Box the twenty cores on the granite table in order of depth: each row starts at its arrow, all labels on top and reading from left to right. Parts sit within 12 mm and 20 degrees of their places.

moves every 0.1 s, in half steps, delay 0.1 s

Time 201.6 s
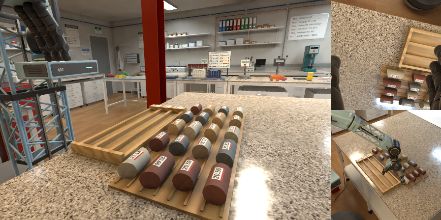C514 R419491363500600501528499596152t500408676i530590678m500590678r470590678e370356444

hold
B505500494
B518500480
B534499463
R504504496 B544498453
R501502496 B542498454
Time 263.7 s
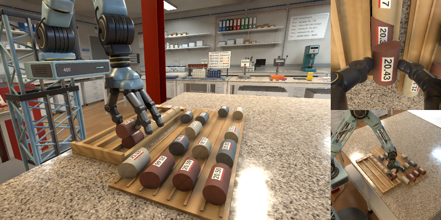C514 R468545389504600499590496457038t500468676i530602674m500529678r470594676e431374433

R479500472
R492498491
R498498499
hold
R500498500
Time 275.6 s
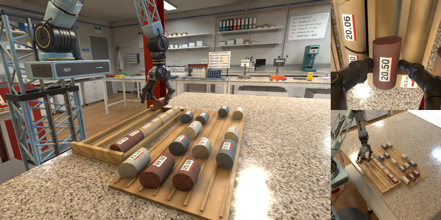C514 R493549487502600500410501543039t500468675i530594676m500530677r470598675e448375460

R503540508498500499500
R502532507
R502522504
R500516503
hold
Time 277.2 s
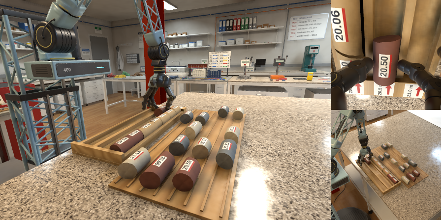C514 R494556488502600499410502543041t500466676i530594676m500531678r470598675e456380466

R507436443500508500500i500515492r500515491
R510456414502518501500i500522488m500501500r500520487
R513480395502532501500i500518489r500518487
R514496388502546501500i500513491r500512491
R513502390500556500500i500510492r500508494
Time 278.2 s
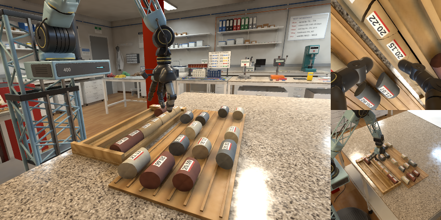C514 R500545443500600500466500594043t500466676i530625657m500532678r470622659e441376441

R511504410500582500500
R511502410500582500500e509512492
R511502410500584500500r500504496
R510502411500584500500
R510504411500584500500
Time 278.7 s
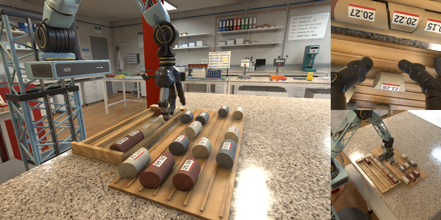C514 R503546420500600501539499592043t500466676i530625657m500532678r470622659e442380437

R510504411500582500500
R510504411500582500500
R509504410498582499500
R508504407498580499500
R511504404500578497500
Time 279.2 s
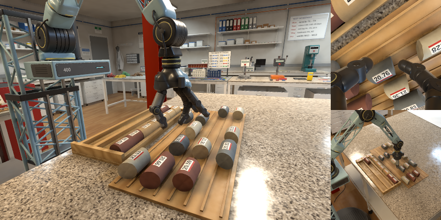C514 R506547397500600501591499541043t500466676i530625657m500532678r470622659e446385433

R511504401500574497500
R511504398498570499500
R512504397498564499500
R514504394498558499500
R513504393498548499500
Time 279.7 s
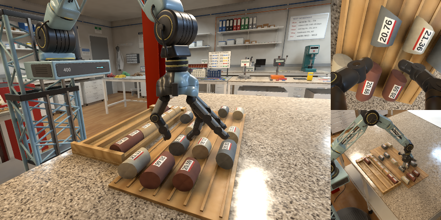C514 R509548371502600500598498478043t500466676i530625657m500532678r470622659e451394427

R512504397498534499500
R509504413498520499500
R506504437498510499500
R504502464
R502500486
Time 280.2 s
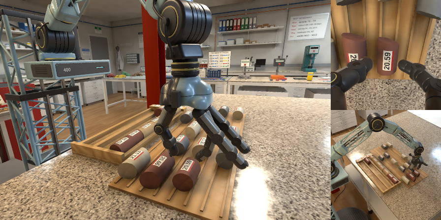C514 R512549349502600500590498457043t500466676i530625657m500532678r470622659e453406418

hold
hold
hold
R503514500t500498500m500502500
R503528500e514522496
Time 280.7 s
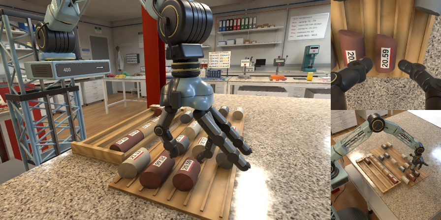C514 R512549348502600499590498457043t500466676i530625657m500532678r470622659e453407417

R501540498
R500542500
R499534502
R500522500
R500512500
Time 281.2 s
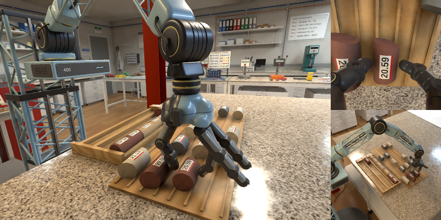C514 R513558348502600499590498457046t500464676i530625657m500534678r470622659e456413416

R500504500
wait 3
Rt500501500m500499500r500503497
Rt500505500m500496500
Rt500508500
Rt500499500m500496500r500503497
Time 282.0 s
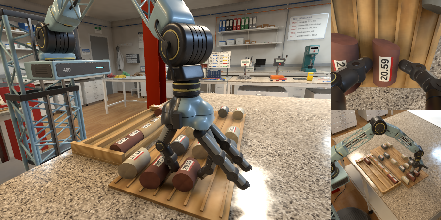C514 R513559348502600499590498457043t500465676i530625657m500532678r470622660e456414415

Rt500504499m500493498
Rt500513496i500496503m500477493r500499500
Rt500525492i500493506m500465486r500496503
Rt500527490i500493506m500462484r500494505
Rt500528490i500492506m500462484r500494504
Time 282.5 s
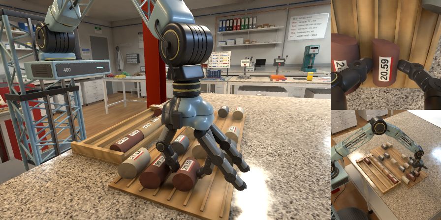C514 R513559348502600499590498457039t500467675i530620661m500529677r470615665e456414415

R500492500i500492506r500496503
R500480500i500492506r500496503
R500456503i500492505m500461483r500494503
R497436513i500492505r500497502
R490424539500496500500i500493504
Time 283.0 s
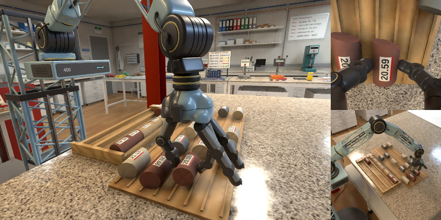C514 R513554349502600499590498457038t500468675i530608670m500529677r470607671e455411416

R481430571502488501500i500492504r500496502
R478452597500472503500r500497502
R474476607500454503500i500494503
R476492608500438503500i500494503r500497501
R475498603502428501500r500499500
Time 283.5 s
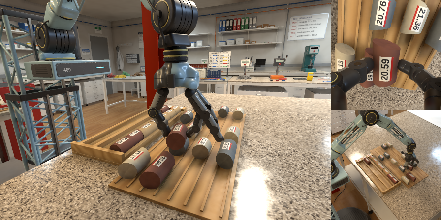C514 R507542369502600499598498480038t500468675i530599675m500529677r470605672e449393427

R476500598502420501500
R479502592502414501500r500496502
R480502588500412503500
R481500584500410503500
R479500582500410503500e481480507
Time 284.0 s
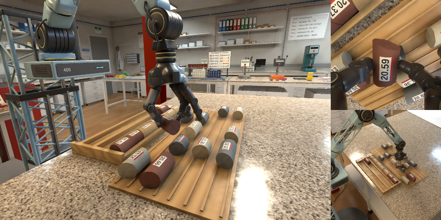C514 R501543393501600500586499552038t500468675i530595676m500529677r470599675e441383431

R481500581502410501500r500498501e481480507
R481502581502410501500e480484504
R482500579500408500500
R481500581499408502500
R479500582499410502500
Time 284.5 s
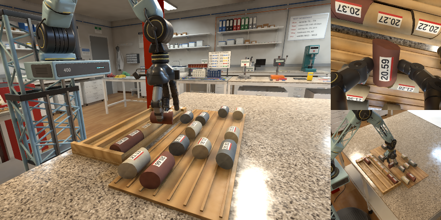C514 R496544414501600500520500598038t500468675i530595676m500529677r470597676e436378433

R481500584502412501500
R480500585502412501500
R479500590500414500500
R479502595500418500500
R477502601500424500500
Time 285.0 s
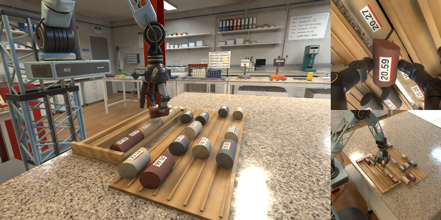C514 R491544436500600499444501583038t500468675i530595676m500529677r470597676e434375435

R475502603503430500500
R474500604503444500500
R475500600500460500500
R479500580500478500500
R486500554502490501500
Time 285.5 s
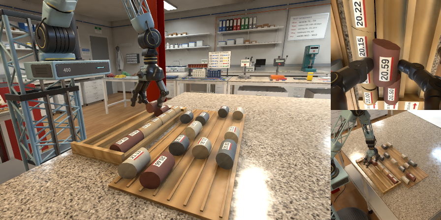C514 R485545461501600499411501545038t500468675i530595676m500529677r470597676e436372444

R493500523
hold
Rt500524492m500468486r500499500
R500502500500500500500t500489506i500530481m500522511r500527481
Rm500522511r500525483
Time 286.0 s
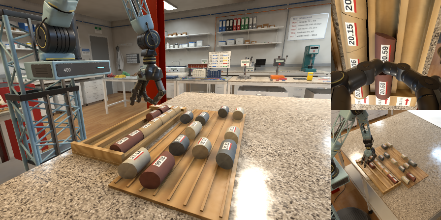C514 R483545466501600500410501543000t500485670i530595676m500503668r470597676e437371448

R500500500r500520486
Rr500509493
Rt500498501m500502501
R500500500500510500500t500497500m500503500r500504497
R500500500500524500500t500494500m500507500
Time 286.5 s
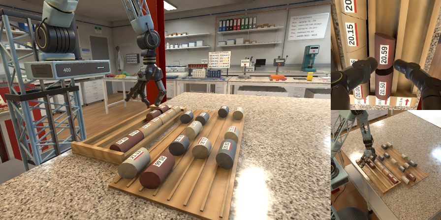C514 R483545466501600500410501543027t500474676i530624657m500524678r470624657e438371448

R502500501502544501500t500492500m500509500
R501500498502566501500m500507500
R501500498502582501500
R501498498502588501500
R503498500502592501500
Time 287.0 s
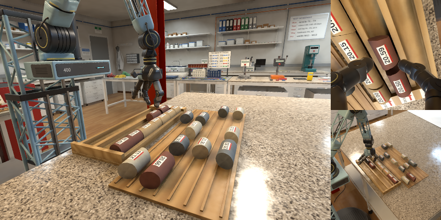C514 R484545466500600501444499583043t500466676i530624657m500532678r470625656e439370453

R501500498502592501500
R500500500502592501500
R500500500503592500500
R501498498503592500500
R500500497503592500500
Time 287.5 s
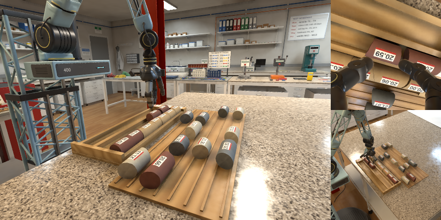C514 R484545466501600503524497597044t500466676i530624657m500533678r470625656e440369461

R500500500501590498500
R500500500501590498500
R500498500501592498500
R498500499501592498500
R500500500500592497500
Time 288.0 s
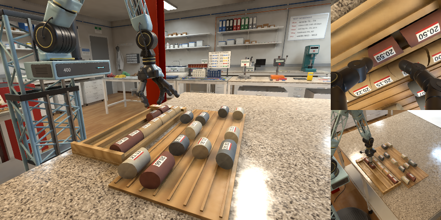C514 R484545466504600502588495547044t500466676i530624657m500533678r470625656e441368469

R500500500500590497500
R502500501500588497500
R500500500500582497500
R502500501498566499500
R502500501498546499500
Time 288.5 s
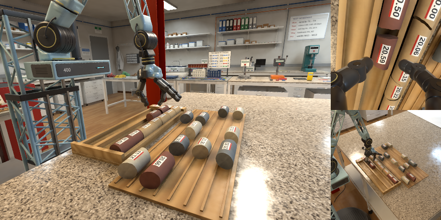C514 R484545466506600499596493471044t500466676i530624657m500533678r470625656e443368480

R500500500498524499500
R498500499500510500500
hold
hold
R499512502
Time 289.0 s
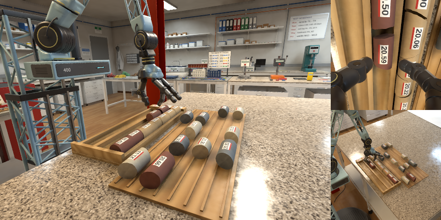C514 R484545466506600497589493456044t500466676i530624657m500533678r470625656e444368485

R496524502500498500500
R497540500
R500546500500498500500
R500546500
R500538500
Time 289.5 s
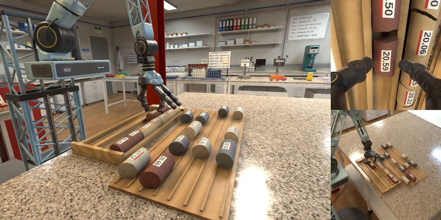C514 R484554466506600497590494457044t500466676i530624657m500533678r470625656e450373482

R500528500
R500518500
R500508500
hold
Rt500499500
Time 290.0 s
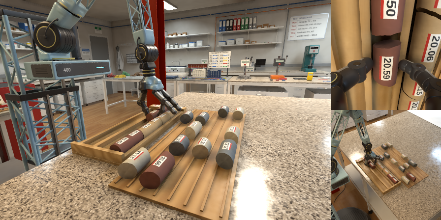C514 R484559466506600497590494457043t500466676i530624657m500533678r470625656e455377478

R500504500
Rt500502500m500498500
Rt500505500m500500501
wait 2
Rt500504499m500491498r500499501
Rt500514496i500494505m500475492r500493506
Rt500524491i500493506m500461484
Rt500526490i500493506m500460482r500493506
Rt500527490i500492506m500460483r500492506
